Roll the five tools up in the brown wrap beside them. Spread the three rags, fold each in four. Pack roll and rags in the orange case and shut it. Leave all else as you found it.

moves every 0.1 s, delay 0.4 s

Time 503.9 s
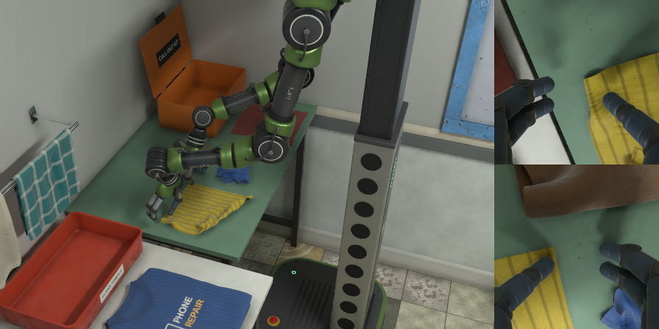C538 R461843685501598518545484588044t500469646i512531647m488530647e546751708 L438837628475596492569523569045t500534645i512471647m488471647e524756614

Rt500498501 L521496502498480497500t500501500i500498500m500498500
R502502502 L522497502498479497500
L522496502498479497500t500501500
L522497501498480496500
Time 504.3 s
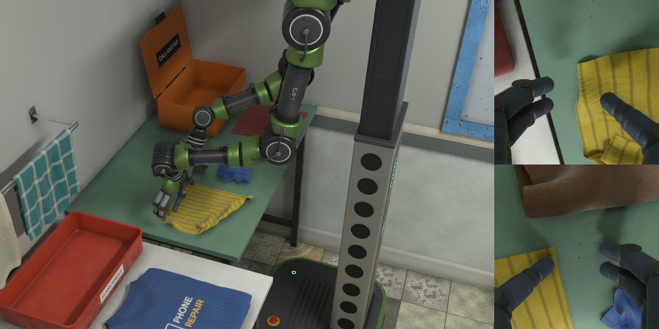C538 R461843685501598518545484588045t500469645i512531647m488530647e546751708 L443835628479597487557523579046t500533645i512469647m488469646e528757614

L521497501498480497500
L517497502499483497500
L514498502499487498500
L508498501
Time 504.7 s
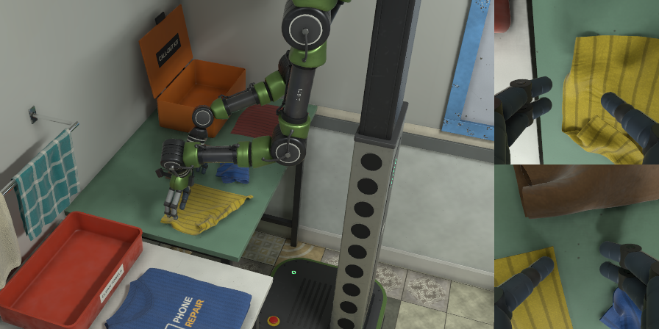C538 R461843685501598518545484588045t500468646i512531647m488530647e546751708 L451834628487597480536523590048t500533645i512468647m488468646e535758613

L505499500499497500500
L502499500500499500500
hold
hold
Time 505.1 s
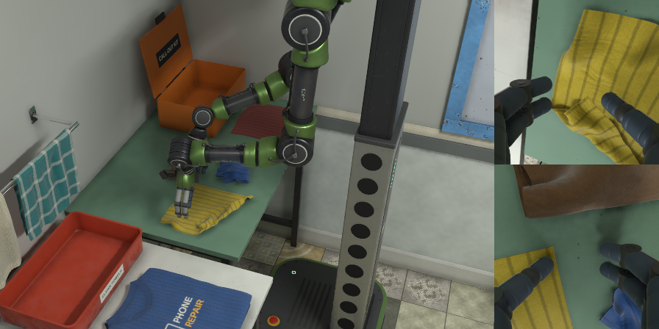C538 R461843685501598518545484588045t500468646i512531647m488530647e546751708 L457833629495597477519524595048t500534645i512468647m488468646e540758613

L502502500
L504504499
L507507499
L509509498
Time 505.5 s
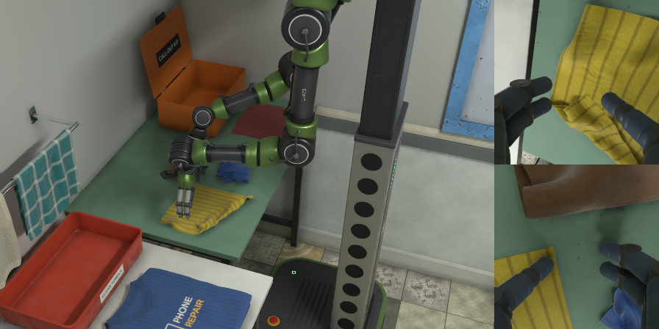C538 R461843685501598517545484588045t500468646i512531647m488530647e546751708 L458833628495597476517524596048t500534645i512468647m488468646e541758613

L509510498
L509510498
L508510499
L508509499
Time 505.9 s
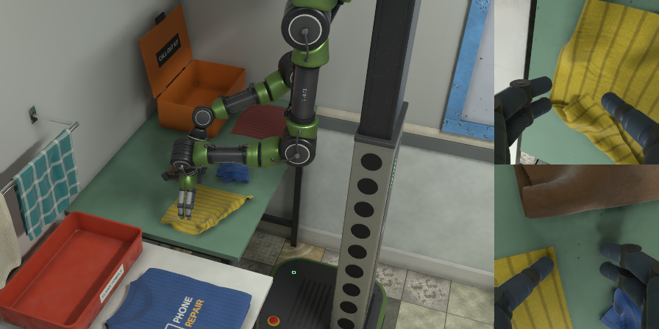C538 R461843685501598517544484588045t500469646i512531647m488530647e546751708 L459835628496597477517524596048t500534645i512468647m488468646e542758612

L506508500
L504507500
L502507500
L501506500
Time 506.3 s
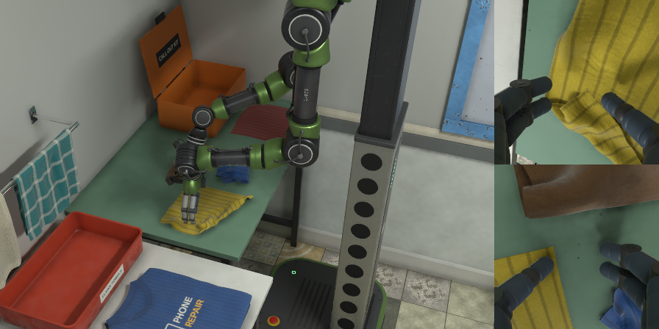C538 R461843685501598517544484588045t500469646i512531647m488530647e546751708 L462838627496597477517524596048t500534645i512468647m488468646e544758612

L501504500
Rt500498500 L501503500
L502502499
L504501498
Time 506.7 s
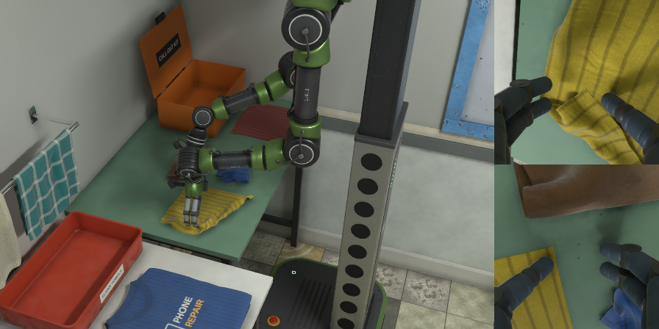C538 R461843685501598517545484588045t500469646i512531647m488530647e546751708 L463841627496597476517524596048t500534645i512468647m488468646e544758612

L507500496
Rt500498501 L509499494
L509499493
L509499493
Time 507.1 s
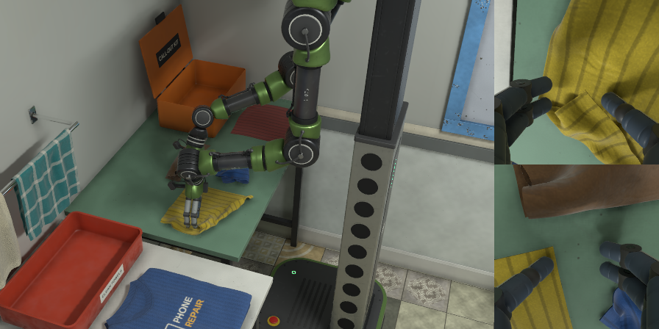C538 R461843685501598518544484588045t500468645i512531647m488530647e546751708 L463843627495597477517524596048t500534645i512468647m488468646e544758612

L510500493
L510500493
L510499492
L510499492
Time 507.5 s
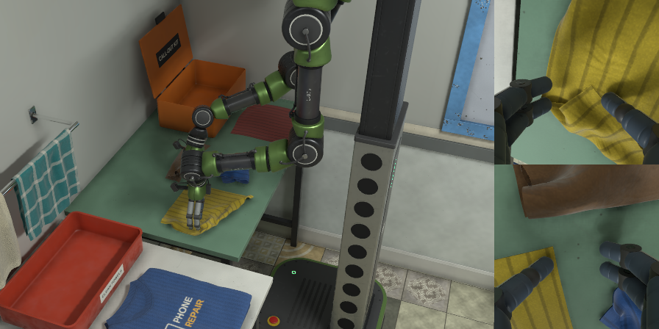C538 R461843685501598518545484588045t500468645i512531647m488530647e546751708 L466842624495597477517524596048t500534645i512468647m488468646e547758612

L510500492
L509500493
L509500493
L510499493
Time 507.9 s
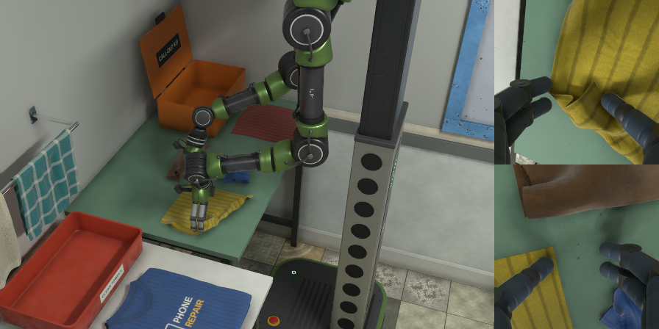C538 R461843685501598518544484588045t500468645i512531647m488530647e546751708 L469842622495597477517524596048t500534645i512468647m488468646e551757612

L510499493
L510499493
L509500493
L509500492
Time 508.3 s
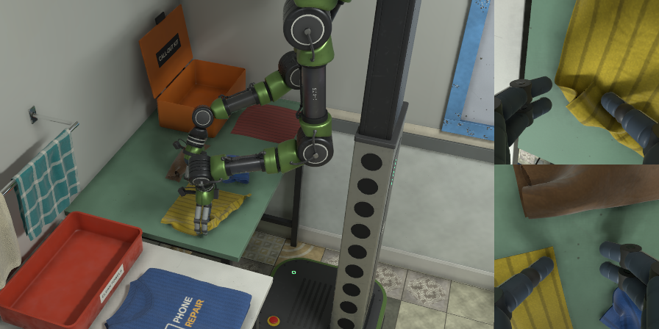C538 R461843685501598518544484588045t500468645i512531647m488530647e546751708 L472843619495597477517524596048t500534645i512468647m488468646e554757612

L509500492
L510499493
L509499494
L507500496
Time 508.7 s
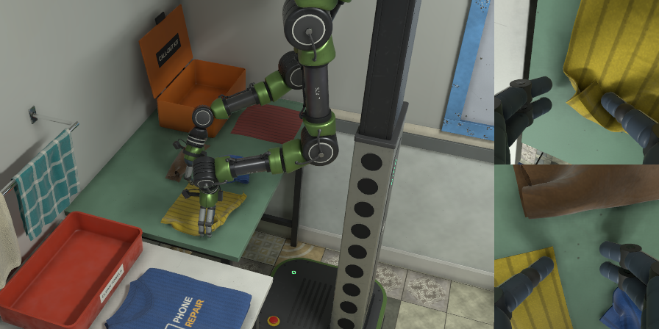C538 R461843685501598518545484588045t500468645i512531647m488530647e546751708 L475843616495597477517524596048t500534645i512468647m488468646e556757612

hold
hold
L501499500
hold
